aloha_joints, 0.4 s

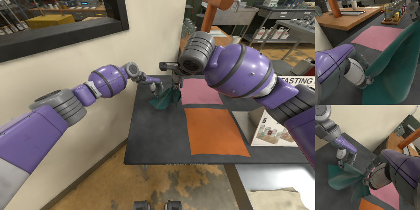R joints 92 35 -64 114 43 -95 65, 525 -81 1018, 0 0 -100, 100 0 0, 0, tips 17 43 123, 21 59 124, 4 50 125, -13 52 121. L joints 89 20 -71 57 97 -52 -11, 604 -11 890, -28 -32 -90, -75 66 -1, 9, tips 15 -33 125, 21 -59 125, 4 -56 125, -13 -56 122. Torso joints 449. Base. Head 0 50. Camera 156 0 1330, 64 0 -77, 0 -100 0
[1.555, 0.341, -1.245, 0.993, 1.691, -0.906, -0.191, 0.10, 0.015, -0.033, 0.125, 0.021, -0.059, 0.125, 0.004, -0.056, 0.125, -0.013, -0.056, 0.122, 1.607, 0.614, -1.116, 1.995, 0.757, -1.662, 1.141, 0.00, 0.017, 0.043, 0.123, 0.021, 0.059, 0.124, 0.004, 0.050, 0.125, -0.013, 0.052, 0.121, 0.449, 0.000, 0.000, 0.000, -0.001, 0.871]

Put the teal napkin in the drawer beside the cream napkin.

[1.555, 0.341, -1.245, 0.993, 1.691, -0.906, -0.191, 0.00, 0.015, -0.042, 0.125, 0.021, -0.051, 0.125, 0.004, -0.048, 0.125, -0.013, -0.048, 0.122, 1.607, 0.614, -1.116, 1.995, 0.757, -1.662, 1.141, 0.00, 0.016, 0.047, 0.121, 0.021, 0.059, 0.123, 0.004, 0.047, 0.124, -0.013, 0.052, 0.121, 0.449, 0.000, 0.000, 0.000, -0.002, 0.871]
